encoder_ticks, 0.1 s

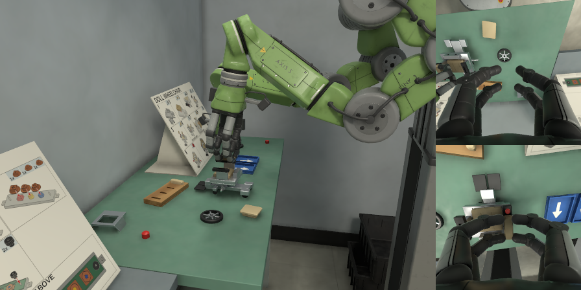R joints -27 -25 79 50 127 133 -114, 432 -36 887, 1 -7 -100, 3 -100 7, 10, tips 18 -13 130, 18 13 129, -18 13 130, -18 -12 130. L joints -5 -56 88 93 63 -155 -20, 375 182 999, 17 3 -99, -1 100 3, 23, tips 19 20 147, 18 -20 147, -18 -20 147, -18 19 146. Torso joints 735. Base. Camera 119 918 1245, 32 -90 -29, -94 -34 -1
1739,1760,2952,2613,3497,3558,750,10,18,-13,130,18,13,129,-18,13,130,-18,-12,130,1987,1416,3047,3101,2763,289,1823,23,19,20,147,18,-20,147,-18,-20,147,-18,19,146,735,0,0,2048

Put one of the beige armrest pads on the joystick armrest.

1739,1759,2951,2614,3498,3557,751,0,18,-5,125,18,-1,121,-18,-2,122,-18,2,121,1987,1416,3046,3101,2763,289,1823,24,19,20,147,18,-20,147,-18,-20,147,-18,19,146,735,0,0,2048
